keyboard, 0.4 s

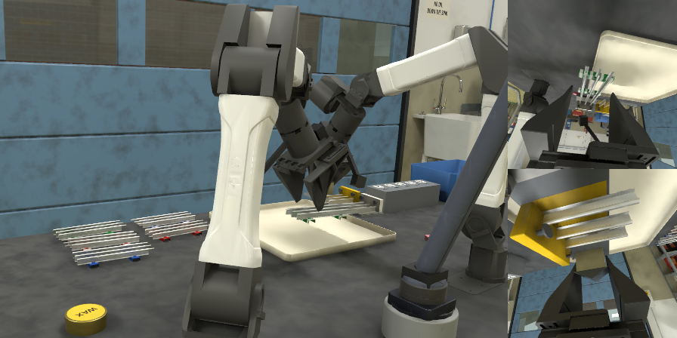R 164 261 1146, -32 81 50, -86 -3 -50, 44. L 111 247 955, 47 83 30, -53 0 85, 64. Camera 366, 1 20 98, 100 -5 0

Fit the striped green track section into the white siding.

R> a10 f10 w40 q2 l2 x10 L> a51 r25 s48 l1
